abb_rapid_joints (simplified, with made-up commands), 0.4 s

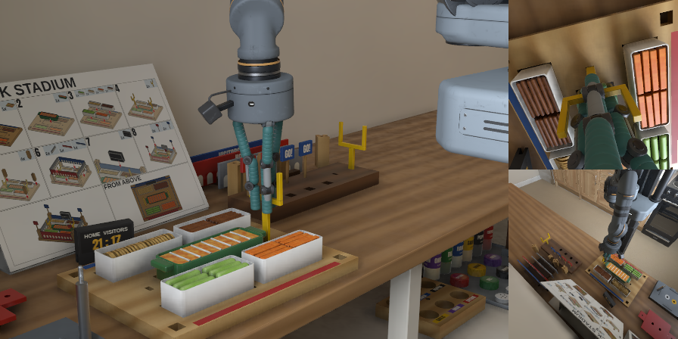R joints 10 -50 43 124 -13 18 104, 451 158 93, 0 -5 -100, -87 -50 3, 13. Torso joints 905. Base. Camera -331 960 456, 68 -68 -27, -71 -71 0
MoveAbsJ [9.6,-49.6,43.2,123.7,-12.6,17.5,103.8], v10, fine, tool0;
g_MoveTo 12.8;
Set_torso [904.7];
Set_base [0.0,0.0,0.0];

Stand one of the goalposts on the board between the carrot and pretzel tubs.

MoveAbsJ [9.6,-50.0,45.0,123.3,-13.9,16.3,106.1], v30, fine, tool0;
g_MoveTo 9.9;
